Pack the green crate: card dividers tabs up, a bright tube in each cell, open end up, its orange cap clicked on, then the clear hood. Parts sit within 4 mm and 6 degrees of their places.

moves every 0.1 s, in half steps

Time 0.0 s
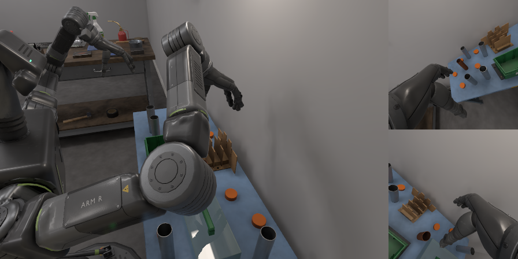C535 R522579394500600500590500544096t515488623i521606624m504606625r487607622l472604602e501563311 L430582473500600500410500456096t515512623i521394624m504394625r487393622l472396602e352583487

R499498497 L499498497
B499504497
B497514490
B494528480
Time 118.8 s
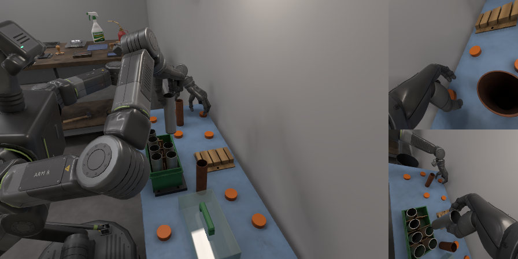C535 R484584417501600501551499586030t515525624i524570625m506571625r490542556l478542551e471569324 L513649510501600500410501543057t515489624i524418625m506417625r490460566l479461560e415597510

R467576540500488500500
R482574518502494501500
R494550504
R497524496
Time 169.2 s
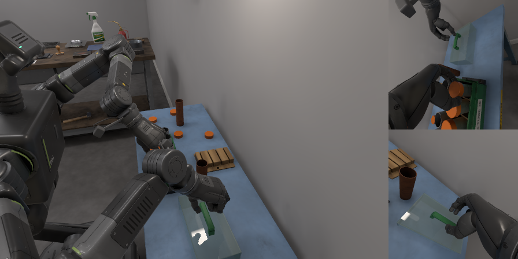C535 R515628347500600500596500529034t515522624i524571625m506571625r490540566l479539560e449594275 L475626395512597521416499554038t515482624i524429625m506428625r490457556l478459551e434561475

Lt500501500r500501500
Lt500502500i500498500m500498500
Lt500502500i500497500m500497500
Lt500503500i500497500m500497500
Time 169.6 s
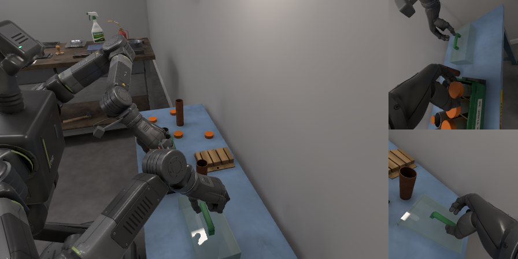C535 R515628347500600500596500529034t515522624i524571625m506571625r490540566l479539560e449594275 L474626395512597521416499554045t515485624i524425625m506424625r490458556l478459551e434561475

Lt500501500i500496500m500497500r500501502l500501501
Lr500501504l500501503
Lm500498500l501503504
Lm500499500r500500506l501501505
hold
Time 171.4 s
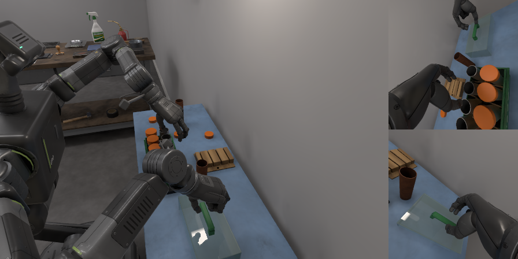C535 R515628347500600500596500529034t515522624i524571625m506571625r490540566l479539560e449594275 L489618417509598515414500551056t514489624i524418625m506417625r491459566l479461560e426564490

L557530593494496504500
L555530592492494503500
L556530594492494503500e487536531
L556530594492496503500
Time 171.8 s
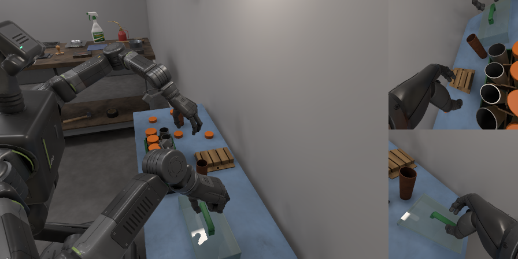C535 R515628347500600500596500529034t515522624i524571625m506571625r490540566l479539560e449594275 L501624435506599511412500548056t514489624i524418625m506417625r491459566l479461560e423573499

L556530594494496504500
L556530594492494503500
L557530593492494503500
L555530592492496503500
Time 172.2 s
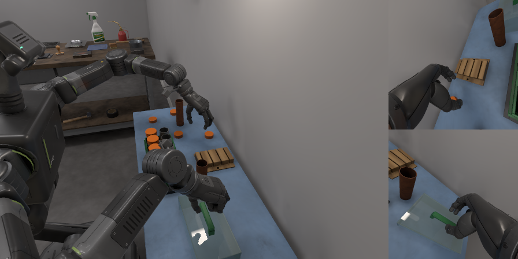C535 R515628347500600500596500529034t515522624i524571625m506571625r490540566l479539560e449594275 L513631453502600505411500545056t514489624i524418625m506417625r491459566l479461560e423581502

L555530592494496504500
L552540585495496502500e520536487
L545556576495496502500e521542484
L534566559496496500500e519544485
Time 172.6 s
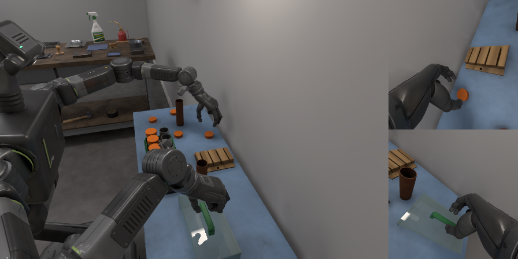C535 R515628347500600500596500529034t515522624i524571625m506571625r490540566l479539560e449594275 L523641469500600501409499543056t514489624i524418625m506417625r491459566l479461560e426589500

L517564533e514540489
L506544514
L499522502
hold
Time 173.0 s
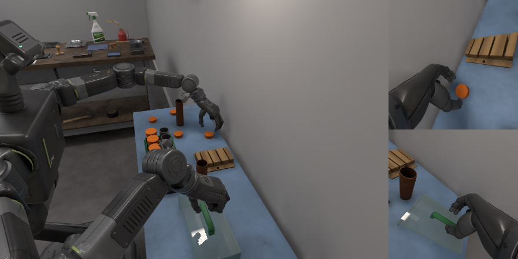C535 R515628347500600500596500529034t515522624i524571625m506571625r490540566l479539560e449594275 L525649472500600500409500542056t514489624i524418625m506417625r491459566l479461560e427595499

L498498499
hold
L497502501
L498518499
L498538499t501496500i500503500m500503500
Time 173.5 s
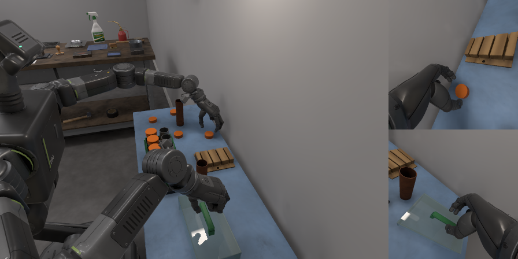C535 R515628347500600500596500529034t515522624i524571625m506571625r490540566l479539560e449594275 L525650472500600500409500542056t514489624i524418625m506417625r491459566l479461560e427596499

L496548498t501494500i500509500m500508500
L497544501t500494500i500511500m500511500
L497526501t500496500i500505500m500505500
Lt500496500i500503500m500504500
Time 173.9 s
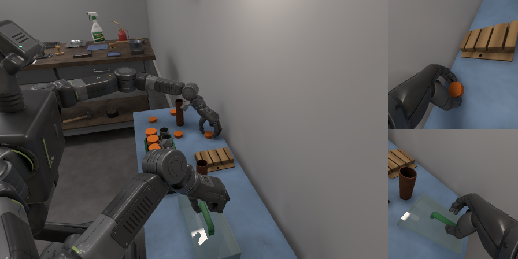C535 R515628347500600500596500529034t515522624i524571625m506571625r490540566l479539560e449594275 L525658472500600500409500542042t515483624i524427625m506426625r491459566l479461560e428601499

L498498499500502500500t501500500m500501500
Lt500496499i499504499m500503499r500500499l500500499
Lt500491499i499505499m500504499r500500497l500500497
Lt500489499i499505499m500505499l501500497
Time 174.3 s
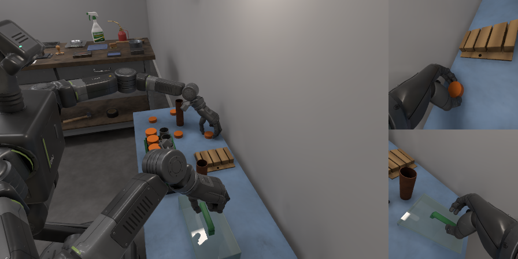C535 R515628347500600500596500529034t515522624i524571625m506571625r490540566l479539560e449594275 L525659472500600500410500543039t515482624i524428625m506428625r491459565l479461558e428601498

Lt501489499i499506499m500505499r499500497
Lt501489498i499507499m500506498r499500497l501499498
Lr500500497l500500498
L496498500r500500497l500500498
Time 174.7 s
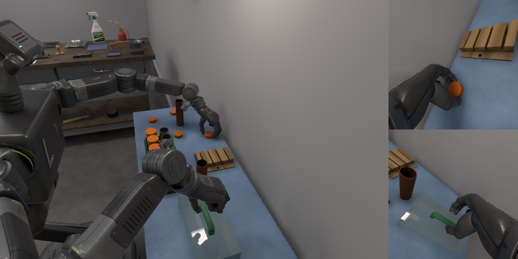C535 R515628347500600500596500529034t515522624i524571625m506571625r490540566l479539560e449594275 L525659472500600500410500543038t515481624i524429625m506429625r490460561l479460555e428601498

Lm500505499r500499497l500500498
hold
Lr500499497l500499498
hold
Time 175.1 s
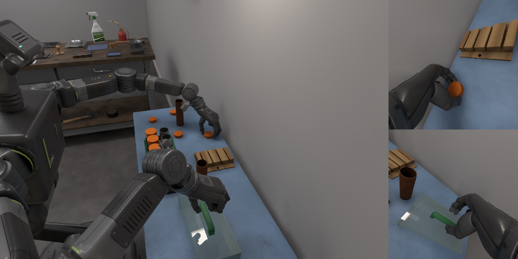C535 R515628347500600500596500529034t515522624i524571625m506571625r490540566l479539560e449594275 L525659472500600500409500543038t515481624i524429625m506429625r490459558l479460553e428601499

hold
L496472498r500499499l500499499
L491444496e496468507
L478416485e483450516
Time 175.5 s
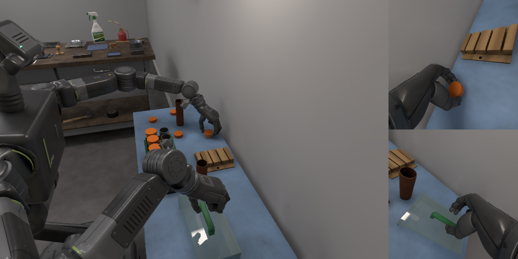C535 R515628347500600499596500529034t515522624i524571625m506571625r490540566l479539560e449594275 L524654471500600500410500543038t515481624i524429625m506429625r490458556l478459551e427598499

L460408472500498500500e475446523
L445408457e466446528
L433422450497498501500e464448527
L425432443e463454526
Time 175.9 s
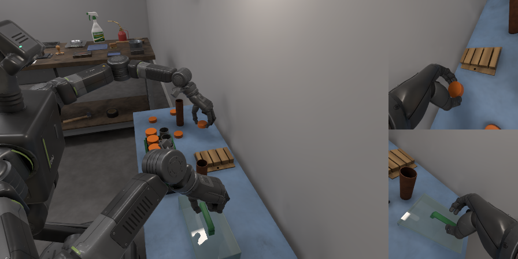C535 R515628347500600500596500529034t515522624i524571625m506571625r490540566l479539560e449594275 L515637464500600500409500542038t515481624i524429625m506429625r490458556l478459551e421587505

L423440440
L420446436499498502500
L418446435
L415446436
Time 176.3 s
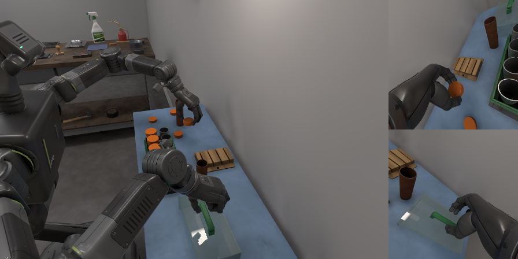C535 R515628347500600500596500529034t515522624i524571625m506571625r490540566l479539560e449594275 L501627453500600499409500540038t515481624i524429625m506429625r490458556l478459551e414580509

L417446437498498499500t500489499i500506499r499499499e477462506
L418450435e477458502
L421458439
L435482450
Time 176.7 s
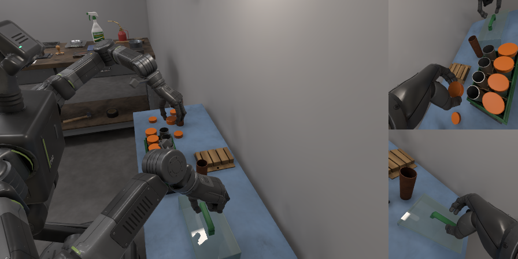C535 R515628347500600499596500529034t515522624i524571625m506571625r490540566l479539560e449594275 L483617439501600499408501539038t515482624i524429625m506429625r489457556l478458551e409572510

L457500465499500502500
L477510484
hold
hold
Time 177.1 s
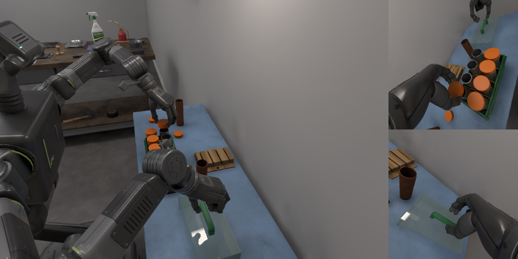C535 R515628347500600500596500529034t515522624i524571625m506571625r490540566l479539560e449594275 L477617434500600499408501539038t515482624i524429625m506429625r489457556l478458551e409571510

hold
L499508502501500503500
L499520502502498505500
L499530502
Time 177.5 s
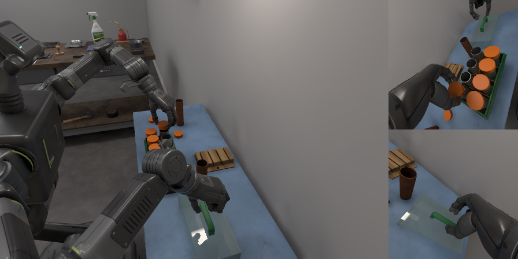C535 R515628347500600500596500529034t515522624i524571625m506571625r490540566l479539560e449594275 L477620434498600499408498539038t515482624i524429625m506429625r489457556l478458551e410572509

L499530502
L497528501
L497526501t500491498i499505499m500504499
L497516501t500497500i500502500m500501500
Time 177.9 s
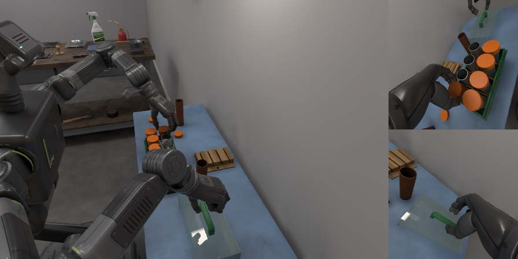C535 R515628347500600500596500529034t515522624i524571625m506571625r490540566l479539560e449594275 L477626434498600499408498539038t515482624i524429625m506429625r489457556l478458551e411574510

Lt500501500i500499500m500499500
L497500501t500501500
Lt500501500i500498500m500498500
Lt500502500i500497500m500497500
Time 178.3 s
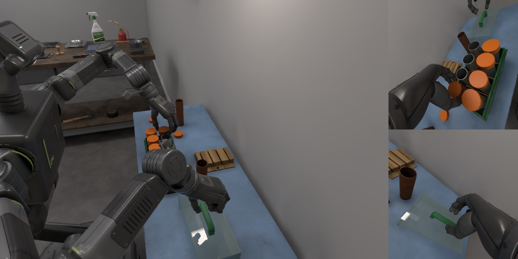C535 R515628347500600500596500529034t515522624i524571625m506571625r490540566l479539560e449594275 L477626434498600499408498539042t514484625i524427625m506427625r489457556l478458551e411575510

Lt500504500i500496500m500496500
Lt500502500i500495500m500496500r500502502l500501502
Lt501500500r500501504l501503503
Lr501503505l501502505
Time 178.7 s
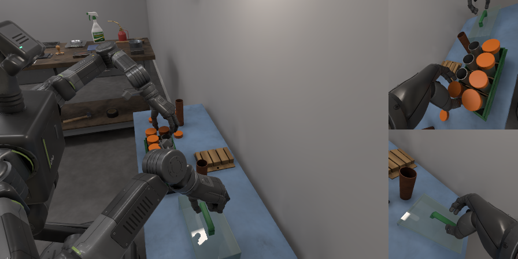C535 R515628347500600500596500529034t515522624i524571625m506571625r490540566l479539560e449594275 L477626434498600499408498539049t515486625i524422625m506422625r490459559l478461554e411575510

Lt500499500i499500500r500501506
Lt500499500r500500504
Lr500499503l500500502
Lr500500502
Lr500500502l500500502
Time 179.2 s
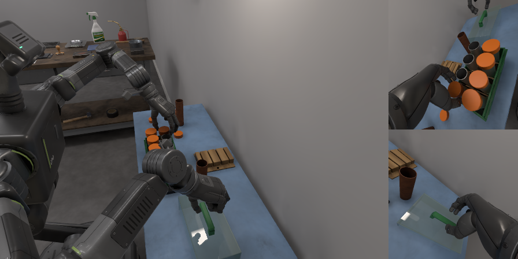C535 R515628347500600500596500529034t515522624i524571625m506571625r490540566l479539560e449594275 L477626434498600499408498539048t515485625i523422625m506422625r490459564l478461558e411575510

Ll501500502
L498484504r500500501
L498458504e492478498
L505452527t500505500i500495500m500495500e480484508
L514474563501502498500e467504522
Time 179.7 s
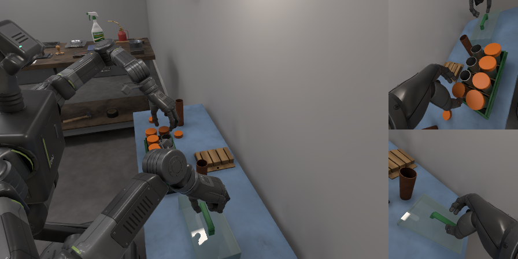C535 R515628347500600500596500529034t515522624i524571625m506571625r490540566l479539560e449593275 L477621435498600499408498539048t515485625i523422625m506422625r490459566l479461559e409572510

L521514593e462530532
L525542604501504498500t500501500e458542535
L524554601e463544531
L522560600e467546526
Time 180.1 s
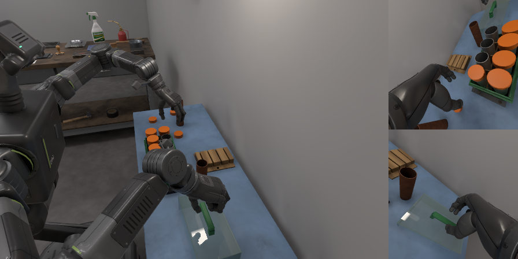C535 R515628347500600499596500529034t515522624i524571625m506571625r490540566l479539560e449594275 L483627455499600500409499541057t515489625i523417625m506417625r490459566l479461559e402579516

L521564593501502498500e475542519
L518576580e479542516
L513582560501502498500e488538510
L507578537e495532506
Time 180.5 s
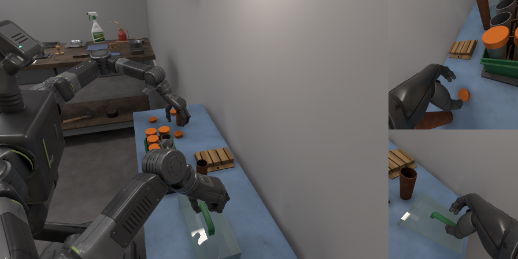C535 R515628347500600499596500529034t515522624i524571625m506571625r490540566l479539560e449594275 L487642471499600500409499542057t515489625i523417625m506417625r490459566l479461559e398588520

L504550515
L498526504
hold
hold
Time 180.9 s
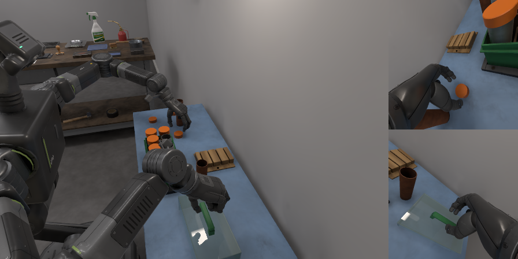C535 R515628347500600499596500529034t515522624i524571625m506571625r490540566l479539560e449594275 L488649473500600500409500542057t515489625i523417625m506417625r490459566l479461559e397590520

L498498499
hold
hold
L499498497
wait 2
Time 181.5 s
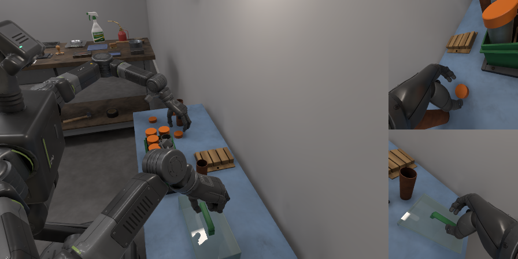C535 R515628347500600499596500529034t515522624i524571625m506571625r490540566l479539560e449594275 L488649473500600500409499542057t515489625i523417625m506417625r490459566l479461559e398590520

L500498500
hold
hold
L498518499
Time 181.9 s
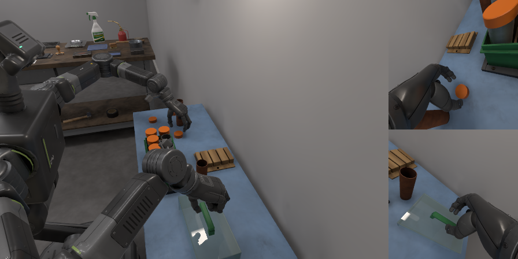C535 R515628347500600499596500529034t515522624i524571625m506571625r490540566l479539560e449594275 L488649473500600500409499542057t515489625i523417625m506417625r490459566l479461559e398590520

L497538501t500497500i500503500m500503500
L497548501t500491500i500508500m500508500
L497542501499500497500t500499500i500501500m500502500
L498526499t500494499i500502499m500502499r500500499l500500499
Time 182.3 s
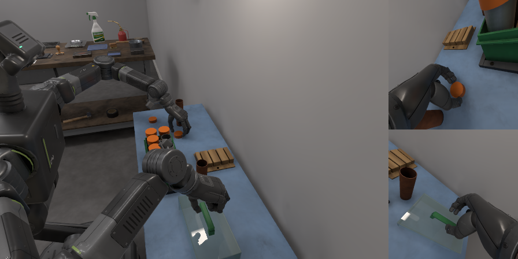C535 R515628347500600499596500529034t515522624i524571625m506571625r490540566l479539560e449594275 L488657473500600500409500542047t515484625i523422626m506423625r490459566l479461559e399594520

L497510501t500499500i500503500m500502500r500501500l500500501
Lt500496500i500505500m500505500l500500501
Lt500496500i500504500r500500501
Lt500496500i500504500m500504500
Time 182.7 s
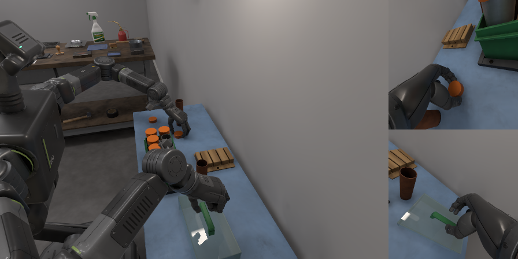C535 R515628347500600499596500529034t515522624i524571625m506571625r490540566l479539560e449594275 L488659473500600500409500542041t515482624i523425625m506425625r490460566l479461560e398595520

Lt500498500i500501500m500501500l500500499
Lt500494499i500502500m500502499r500500498l500500498
L498484499t501489498i500504499m500504499r500500497l501500497
L498458499t501489498r500500497
L497426496t501489498i499507499m500506499r500500497l501499497e496468500
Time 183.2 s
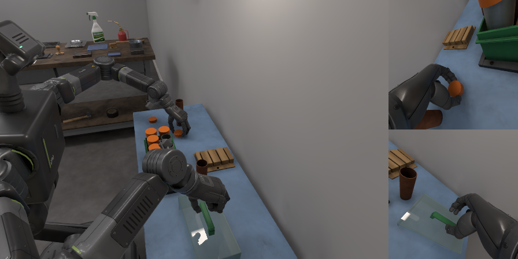C535 R515628347500600499596500529034t515522624i524571625m506571625r490540566l479539560e449594275 L488656473500600500409500542038t515480624i524426625m506426625r490460564l479461557e398594520

L496402494r500500497e496460498
L495390482r500500497l500500498e500456496
L494388466r500500497l500500498e506456492
L491400446500502500500
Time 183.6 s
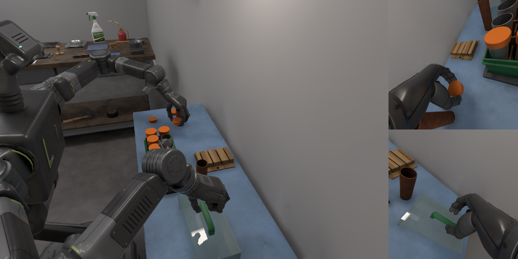C535 R515628347500600499596500529034t515522624i524571625m506571625r490540566l479539560e449594275 L487636470501600500409501542038t515480624i524427625m506427625r490460560l479460554e397585519

L489410428r500499497l500499498
L486426415
L485438404
L484450396500502500500r499499499l500499498e541456467
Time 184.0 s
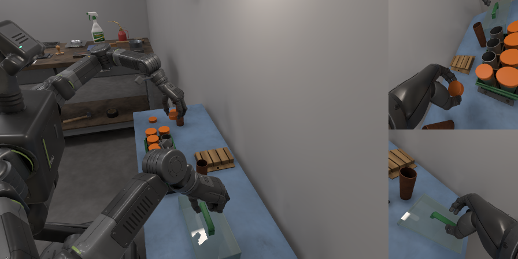C535 R515628347500600499596500529034t515522624i524571625m506571625r490540566l479539560e449594275 L485621456501600500409501543038t515480624i524427625m506427625r490459557l479459552e403577515

L482456391e547454459
L481464393e546456456
L480472390498500499500r500499499e549460450
L484494405
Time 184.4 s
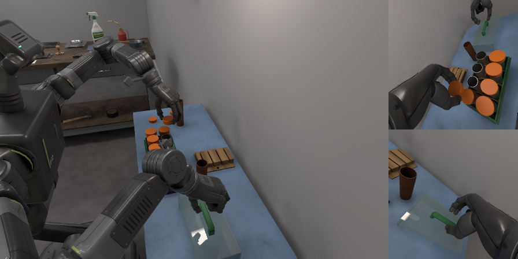C535 R515628347500600499596500529034t515522624i524571625m506571625r490540566l479539560e449594275 L482613434501600500410501543038t515480624i524427625m506427625r490458557l478459551e412568506

L489520437498502499500
L493530470
L495520491
L497504501
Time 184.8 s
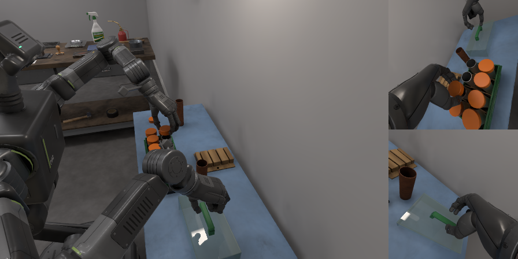C535 R515628347500600500596500529034t515522624i524571625m506571625r490540566l479539560e449594275 L480617423501600500410501544038t515480624i524427625m506427625r490458556l478458551e417568502

hold
hold
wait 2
L498498504
L497498505
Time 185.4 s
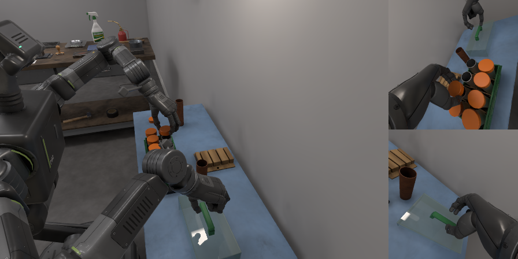C535 R515628347500600500596500529034t515522624i524571625m506571625r490540566l479539560e449594275 L480617423501600499410501544038t515480624i524427625m506427625r490458556l478458551e417568502

hold
hold
hold
L499510502
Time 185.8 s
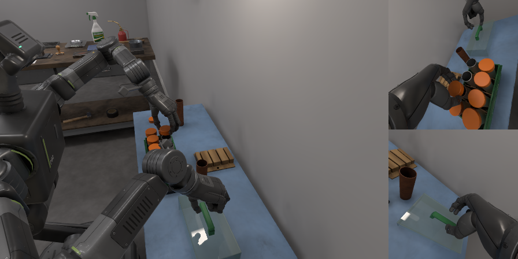C535 R515628347500600500596500529034t515522624i524571625m506571625r490540566l479539560e449594275 L480617423501600499410501544038t515480624i524427625m506427625r490458556l478458551e417568503

L498520504499498502500
L496528503
L497528501
L497528501
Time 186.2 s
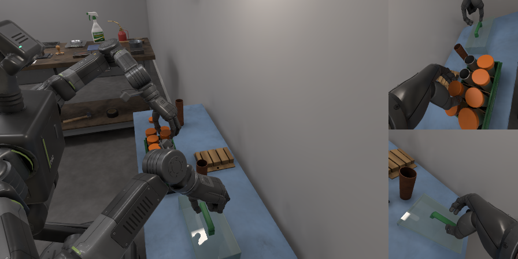C535 R515628347500600500596500529034t515522624i524571625m506571625r490540566l479539560e449594275 L480623423500600499410501543038t515480624i524427625m506427625r490458556l478458551e418571503

L497526501t500492499i500505499m500504499r500499500
L497516501t500497500i500502500m500502500r500499500
Lt500501500i500499500m500499500r500501500
Lt500501500i500498500r500501500
Lt500501500i500498500m500498500
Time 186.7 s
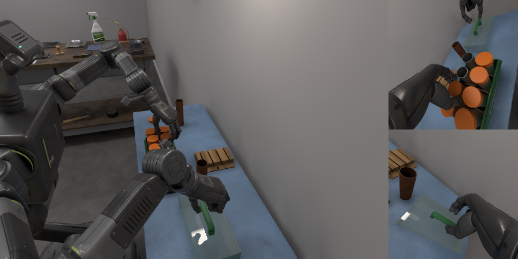C535 R515628347500600500596500529034t515522624i524571625m506571625r490540566l479539560e449594275 L480626423500600499410501543042t515482624i524425625m506425625r490458556l478459551e418573503

Lt500502500i500497500m500497500
Lt500503500m500497500
Lt500502500m500497500r500501502l500501502
Lr500501504l500501503
Ll501502506
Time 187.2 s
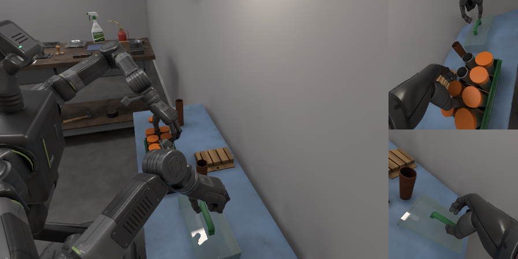C535 R515628347500600500596500529034t515522624i524571625m506571625r490540566l479539560e449594275 L480626423500600499410501543047t515484624i524423625m506422625r490459558l478459552e418573503

Lr500501506l500500504
Ll500500502
Lr500500504l500500502
Lr500500502
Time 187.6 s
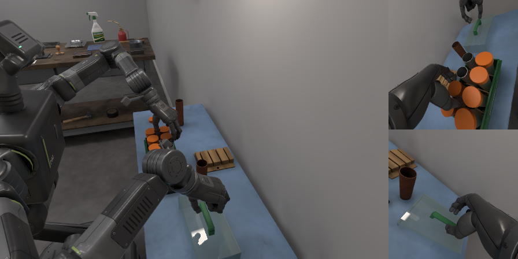C535 R515628347500600500596500529034t515522624i524571625m506571625r490540566l479539560e449594275 L480626423500600499410501543047t515484624i524423625m506422625r490460564l478460556e418573503

Lr500500502
Ll501500501
L496484503e496490498
L496458503l500500501e493478496
L492438521e475474510
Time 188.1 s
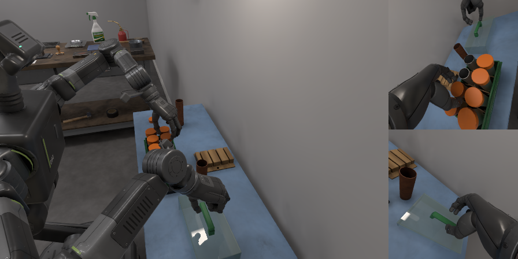C535 R515628347500600500596500529034t515522624i524571625m506571625r490540566l479539560e449594275 L480621424500600499410501543047t515484624i524423625m506422625r490460566l479460559e418571503

L481436548e456482525
L470460579t500505500i500494500m500495500
L463496598
L462526604i500496500
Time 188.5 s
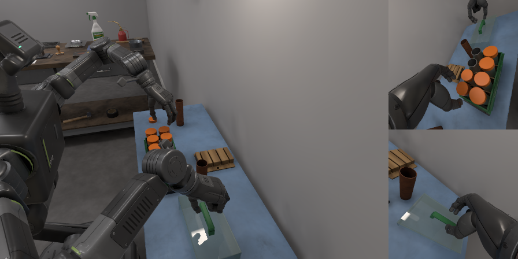C535 R515628347500600500596500529034t515522624i524571625m506571625r490540566l479539560e449594275 L475616439501600499410501543056t515488624i524417625m506417625r490460566l478460559e406571512

L460536605m500499500
L460538605502500501500e411540545
L462538604
L462538604
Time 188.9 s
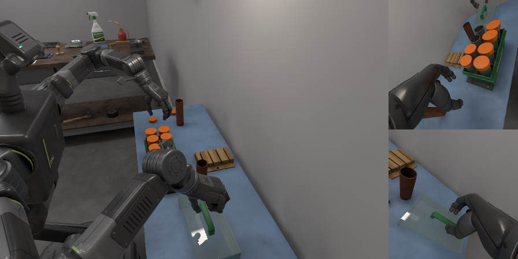C535 R515628347500600500596500529034t515522624i524571625m506571625r490540566l479539560e449594275 L469623458500600499410501543057t515489624i524417625m507417625r490460566l478460559e388580522

L461538606
L461538606
L461536606502498501500
L461536603
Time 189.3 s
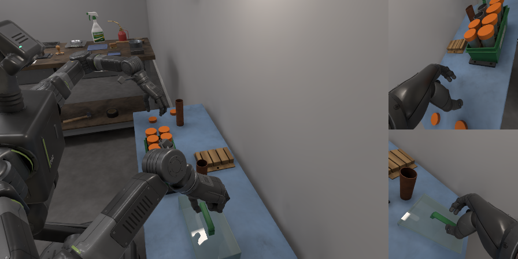C535 R515628347500600500596500529034t515522624i524571625m506571625r490540566l479539560e449594275 L460632482500600500409500542057t515489624i524417625m507417625r490460566l478460559e371589526

L461536603
L463540602
L465548599
L470556579
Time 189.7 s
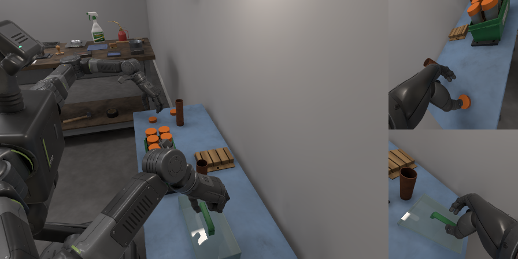C535 R515628347500600499596500529034t515522624i524571625m506571625r490540566l479539560e449594275 L454641502500600499409500542057t515489624i524417625m507417625r490460566l478460559e357595526

L480558550
L490546524
L496522507
L497504501
